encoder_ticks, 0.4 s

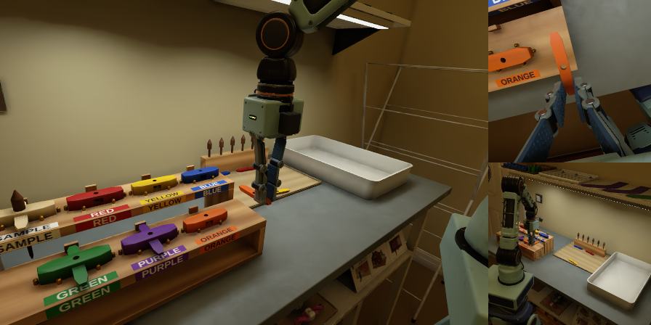R joints -7 13 2 118 0 50 29, 421 59 168, -2 0 -100, -34 -94 1, 15. Torso joints 385. Base. Camera 224 499 409, 46 -81 -36, -85 -52 7
1967,2197,2066,3392,2046,2615,2373,15,385,0,0,2048

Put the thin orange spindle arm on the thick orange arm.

1854,2254,2111,3356,2038,2596,2540,0,385,0,0,2048
